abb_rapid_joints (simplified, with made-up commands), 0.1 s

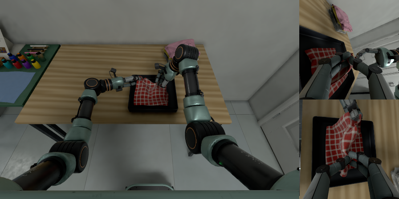R joints 38 -12 72 13 -96 7, 639 -50 917, 19 40 -89, 98 -1 20, 0, tips 0 -5 142, 12 7 145, -12 6 144. L joints 26 3 64 80 -66 67, 658 60 922, 43 -88 -21, -34 -37 86, 0, tips 0 6 143, 12 -5 145, -12 -6 145. Torso joints 726. Base. Head 0 54. Camera 127 0 1478, 58 0 -81, 0 -100 0
T_ROB_R: MoveAbsJ [38.0,-11.9,72.0,13.1,-96.0,7.1], v10, fine, tool0;
T_ROB_R: g_MoveTo 0.0;
T_ROB_R: Set_thumb [0.0,-5.1,142.5];
T_ROB_R: Set_index [11.5,6.5,144.8];
T_ROB_R: Set_middle [-11.5,6.3,144.3];
T_ROB_L: MoveAbsJ [26.3,3.2,63.7,79.9,-65.9,67.1], v10, fine, tool0;
T_ROB_L: g_MoveTo 0.0;
T_ROB_L: Set_thumb [0.0,5.6,143.1];
T_ROB_L: Set_index [11.5,-4.5,145.2];
T_ROB_L: Set_middle [-11.5,-6.3,144.9];
Set_torso [726.5];
Set_base [0.0,0.0,0.0];
Set_head [-0.1,54.3];

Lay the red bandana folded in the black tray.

T_ROB_R: MoveAbsJ [37.5,-12.0,73.3,13.0,-96.9,7.2], v60, fine, tool0;
T_ROB_R: Set_thumb [0.0,13.4,131.4];
T_ROB_R: Set_index [11.5,-10.2,136.6];
T_ROB_R: Set_middle [-11.5,-9.1,136.5];
T_ROB_L: MoveAbsJ [25.5,3.4,64.9,80.6,-66.1,65.9], v50, fine, tool0;
T_ROB_L: g_MoveTo 0.5;
T_ROB_L: Set_thumb [0.0,-14.4,131.2];
T_ROB_L: Set_index [11.5,12.1,136.6];
T_ROB_L: Set_middle [-11.5,10.8,135.9];
Set_base [-0.2,0.0,0.0];
